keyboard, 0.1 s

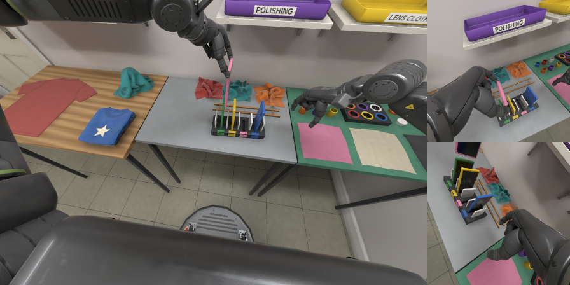R 315 385 354, 0 100 0, -43 0 90, 50, tips 15 2 125, 15 91 126, 7 44 74, -10 41 66, -21 39 60. L 43 240 426, 46 89 -8, -19 1 -98, 43, tips 14 -7 124, 15 -86 125, 6 -45 63, -10 -43 56, -22 -41 51. Base. Head 8 54. Camera 556, -1 85 53, 100 1 0

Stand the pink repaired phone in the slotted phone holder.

L> d11 x15
